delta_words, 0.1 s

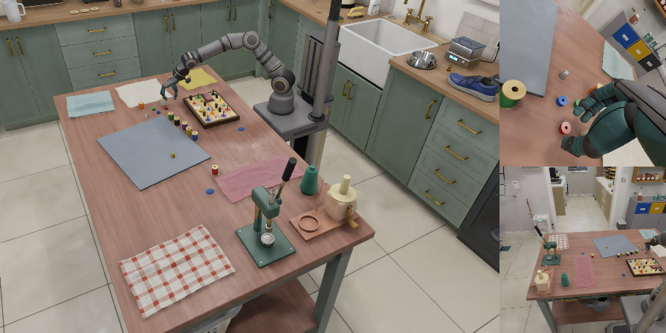R -362 1009 1691, 1 100 0, -99 1 -15, 29, tips 12 18 105, 20 60 105, 5 60 105. Base. Camera 1084, 2 65 76, 100 -4 0

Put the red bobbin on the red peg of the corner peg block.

R left 29 down 12 away 10 cw 1 close 1t500500500i500500500m500499500
